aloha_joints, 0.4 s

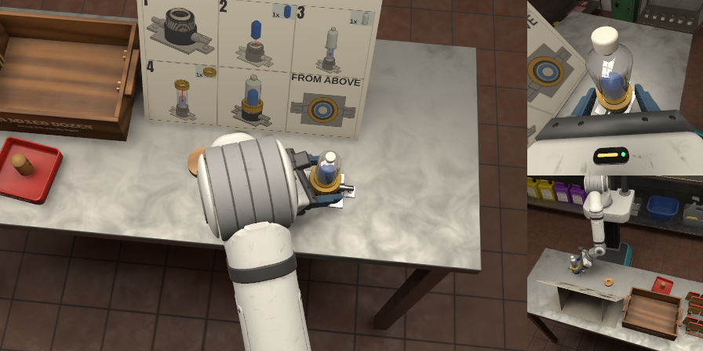R joints -13 52 112 93 -51 -21, 592 -51 51, 31 -72 -62, -92 -40 1, 70. Torso joints 606. Camera 139 58 1192, 37 0 -93, 2 -100 0
[-0.232, 0.901, 1.963, 1.618, -0.884, -0.364, 0.64, 0.606]

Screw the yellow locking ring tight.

[-0.260, 0.868, 2.001, 1.606, -0.881, -0.358, 0.76, 0.606]
